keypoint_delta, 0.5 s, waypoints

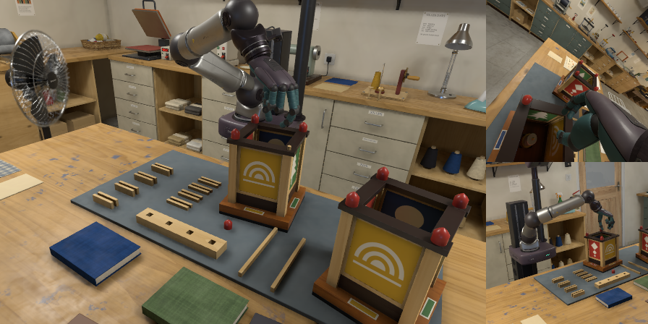R 89 232 711, 0 100 -1, 73 0 -68, 31, tips 15 24 125, 24 70 125, 6 70 125, -10 40 65, -21 39 59. Base. Camera 493, 2 44 90, 100 -5 0

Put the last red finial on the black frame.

R423553439491501497509501506t500500500i500501500m500500500r500500500l500500500 B500500500
